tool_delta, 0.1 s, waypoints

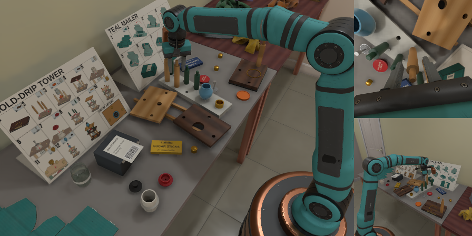R -2 700 974, 0 100 0, -97 0 -23, 44. Camera 821, 0 72 70, 100 0 0

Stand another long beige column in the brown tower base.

R500499501500500501500
